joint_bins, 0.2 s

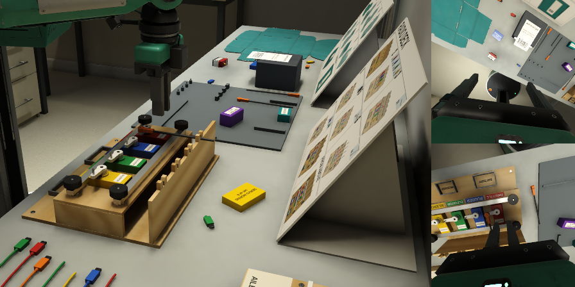R joints 67 87 -65 118 -90 92 -133, 440 -482 113, 1 0 -100, 28 96 0, 17. L joints 117 30 -95 95 -66 97 -115, 562 111 319, 0 0 -100, 0 -100 0, 110. Torso joints 555. Base. Camera 525 -1298 431, 2 90 -43, 100 0 3

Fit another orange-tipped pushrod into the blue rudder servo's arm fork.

150 101 112 127 126 137 153 46 128 128 128 128 128 128 128 255 128 128 128 128
